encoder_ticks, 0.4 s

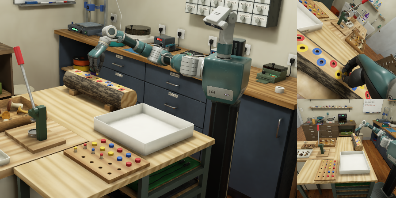R joints 101 127 -72 87 99 -85 -28, 175 -671 166, -1 1 -100, 98 -19 -1, 3, tips 15 36 124, 24 55 125, 6 55 125, -10 43 56, -22 41 51. Torso joints 615. Base. Camera 1965 558 800, -84 -42 -34, -47 88 6
3192,3489,1234,3042,3179,1085,1732,3,15,36,124,24,55,125,6,55,125,-10,43,56,-22,41,51,615,0,0,2048

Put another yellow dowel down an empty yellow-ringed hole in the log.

3193,3487,1232,3036,3179,1086,1728,0,16,43,121,23,51,124,6,50,123,-10,43,56,-21,41,51,615,1,2,2048
